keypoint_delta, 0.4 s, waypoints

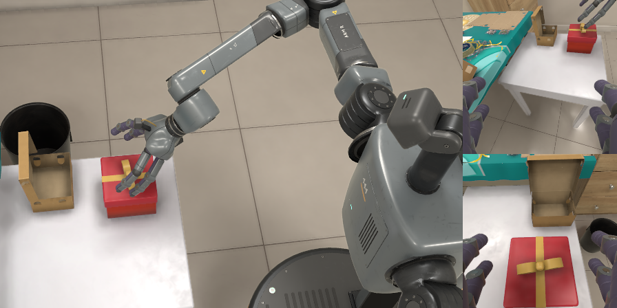R -135 1544 965, -67 73 -11, -16 0 99, 149, tips 22 -84 176, 22 84 176, -22 84 176, -22 -84 176. L -125 1465 459, -40 59 70, 90 13 40, 151, tips 22 88 176, 22 -88 176, -22 -88 176, -22 88 176. Camera 1725, 7 84 54, 100 -9 0

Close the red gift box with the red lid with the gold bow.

R490484498520517507521516499t500500500i500499500m500500500r500500500
